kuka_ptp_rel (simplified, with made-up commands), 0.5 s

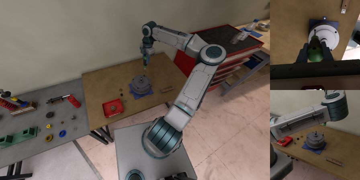R joints 55 68 90 93 -67 88 -73, 590 -81 272, 0 1 -100, -94 -35 0, 31. Torso joints 597. Base. Head -12 55. Camera -6 134 797, 55 -12 -82, -22 -98 0

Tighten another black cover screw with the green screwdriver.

PTP_REL {A1 -0.02, A2 -1.99, A3 -2.46, A4 0.04, A5 2.13, A6 -2.54, A7 16.99}
GRIP(21.6)
